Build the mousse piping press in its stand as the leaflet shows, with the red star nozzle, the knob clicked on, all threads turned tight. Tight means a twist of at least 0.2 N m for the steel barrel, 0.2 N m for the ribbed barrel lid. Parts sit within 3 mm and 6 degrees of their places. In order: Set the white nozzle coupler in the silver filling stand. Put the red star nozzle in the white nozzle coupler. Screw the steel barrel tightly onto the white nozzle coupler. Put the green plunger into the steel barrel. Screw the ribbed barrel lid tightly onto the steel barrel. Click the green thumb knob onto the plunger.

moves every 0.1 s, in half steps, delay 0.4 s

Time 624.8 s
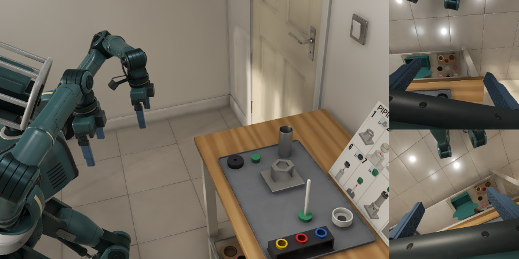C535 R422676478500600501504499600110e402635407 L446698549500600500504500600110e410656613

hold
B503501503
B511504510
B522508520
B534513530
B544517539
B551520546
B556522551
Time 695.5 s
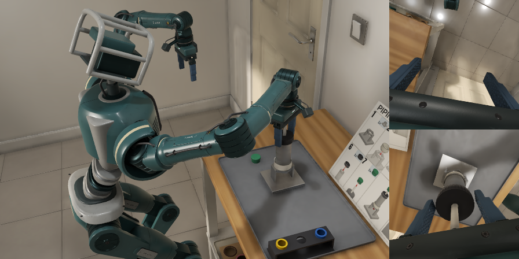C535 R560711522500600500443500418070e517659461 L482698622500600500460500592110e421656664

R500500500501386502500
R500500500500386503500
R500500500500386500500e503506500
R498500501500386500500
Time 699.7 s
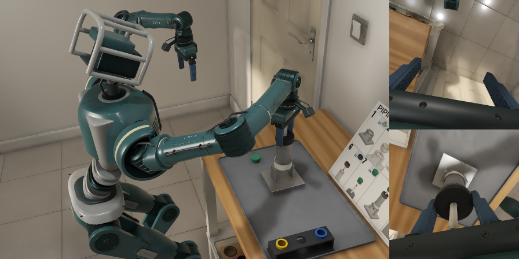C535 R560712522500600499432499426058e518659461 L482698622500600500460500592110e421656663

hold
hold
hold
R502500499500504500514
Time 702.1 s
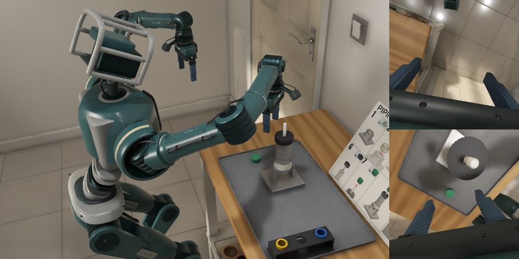C535 R550708538500600499455499411072e519655469 L482698622500600500460500592110e421656664

R484596527500456500500
R490588516501456502500
R494574508501456502500
R500550503500466500500
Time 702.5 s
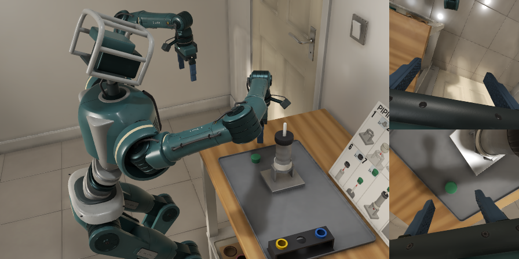C535 R543727548500600499488499401072e523660476 L482698622500600500460500592110e421656663

R501522502500482500500
R500504500
hold
hold
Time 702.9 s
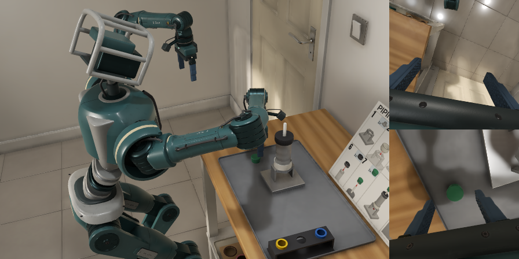C535 R541744552500600500519500402072e527669480 L482698622500600500460500592110e421656663

R496520495500500500484
R492540494e503508500
R493546495
R497536500
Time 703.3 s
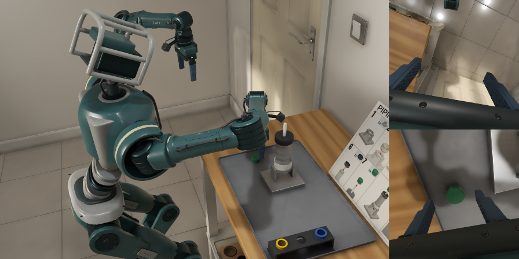C535 R541745552500600500524500403072e528671480 L482698622500600500460500592110e421656663

R500522500
hold
hold
hold
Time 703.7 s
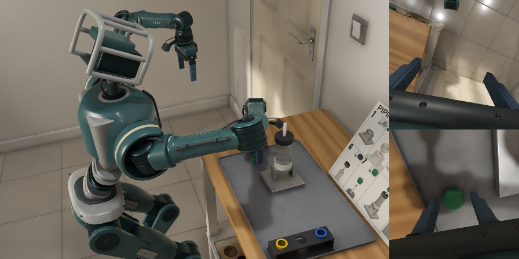C535 R540752551500600500524500403056e529672481 L482698622500600500460500592110e421656664

R500500500502502499468
hold
R500500500499500498500
hold
hold
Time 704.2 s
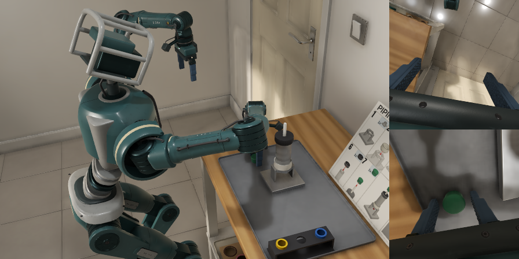C535 R540754551500600500524500403056e529674481 L482698622500600500460500592110e421656664

hold
R500486500
R500462500501498502500
R500434500501496502500
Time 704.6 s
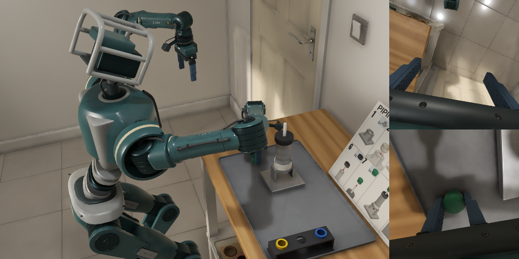C535 R540754551501600500523500403035e529673481 L482698622500600500460500592110e421656664

R500414497500494500500
R500400494
R505396490500496500500
R510394487500494503500
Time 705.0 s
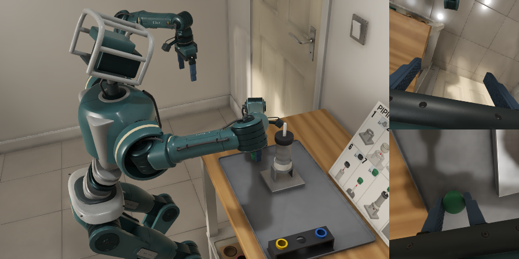C535 R540749551500600500524500403034e528672480 L482698622500600500460500592110e421656664

R512396480500494503500e479462484
R515398474500494500500e477462483
R521400469500494500500e480468483
R527406461
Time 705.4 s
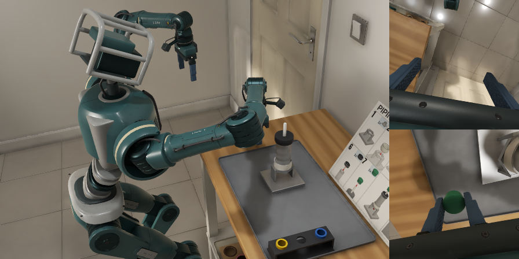C535 R541728549501600500528500404034e525664477 L482698622500600500460500592110e421656664

R533412453500496500500
R537418445500494500500
R540424439500494500500
R541432441500494500500
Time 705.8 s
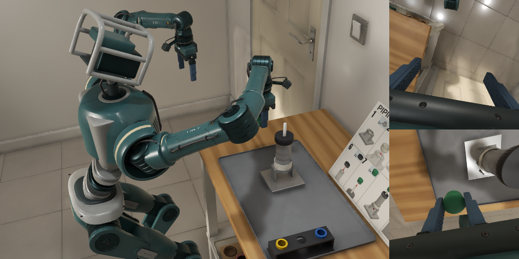C535 R545707543500600500532500405034e521657473 L482698622500600500460500592110e421656663

R538440446500494500500
R530458456497494500500e489484496
R524478466499496498500e486482496
R516490479499496498500e489486496
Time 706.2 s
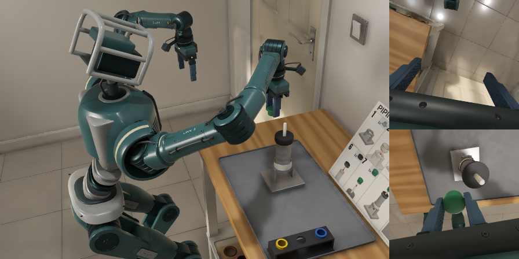C535 R553690532500600501535501406034e518654468 L482698622500600500460500592110e421656664

R508496488500498500500
hold
hold
hold
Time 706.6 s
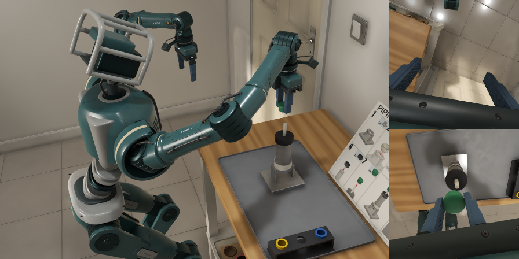C535 R560682523500600500539500408034e516651467 L482698622500600500460500592110e421656664

R501520502
R501540502
R503550500
R502544499
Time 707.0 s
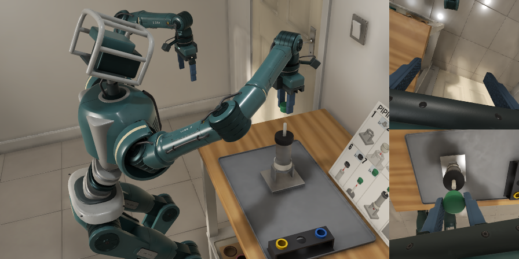C535 R560682522500600500540500408034e515650467 L482698622500600500460500592110e421656664

R502534499
R500526500
R500518500
R500516500
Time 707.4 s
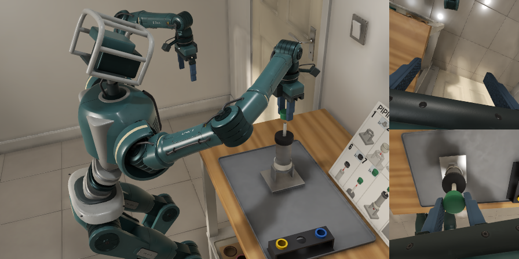C535 R560690522500600500540500408034e516653465 L482698622500600500460500592110e421656664

R500516500
R500518500
hold
R500506500
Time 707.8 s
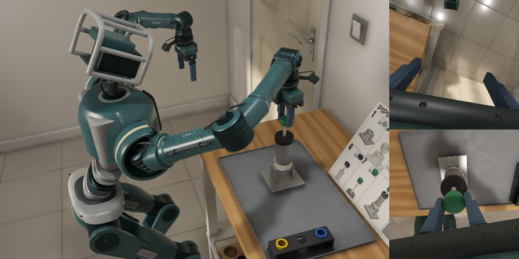C535 R560695522500600500540500408034e517656463 L482698622500600500460500592110e421656664

hold
hold
R500512500
R500518500
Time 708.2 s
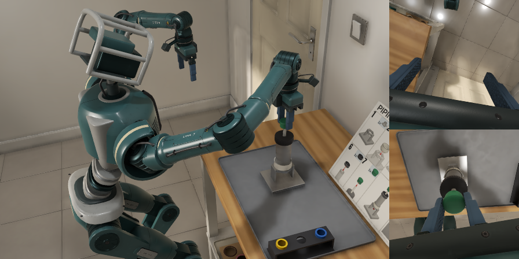C535 R560697522501600500539500408034e517657462 L482698622500600500460500592110e421656664

R500524500
R502530499
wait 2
R503516500
R503506500
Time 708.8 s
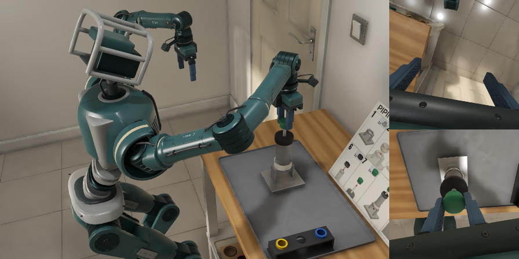C535 R560697522501600501539500408034e517657462 L482698622500600500460500592110e421656664

R502504499
hold
hold
hold
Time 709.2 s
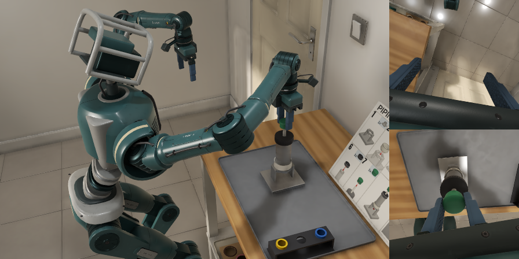C535 R560697522501600500539500408034e517657462 L482698622500600500460500592110e421656664

R500504500498500501538
hold
R500502500
hold
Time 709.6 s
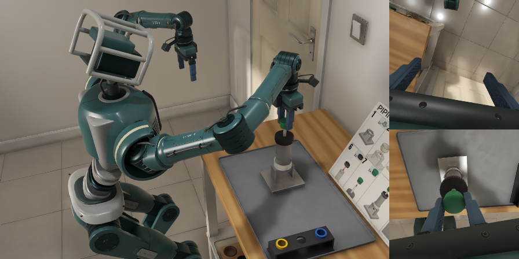C535 R560697522501600500540500408034e517657462 L482698622500600500460500592110e421656664

hold
hold
hold
hold
